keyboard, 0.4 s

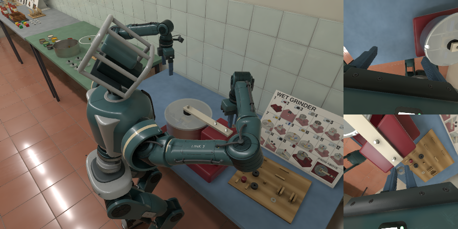R 230 654 700, 0 100 0, 97 0 23, 19. L -45 597 1086, -1 100 0, 31 1 -95, 110. Base. Camera 952, -2 65 76, 100 4 0

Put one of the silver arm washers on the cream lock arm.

R> a54 r18 w53 x19
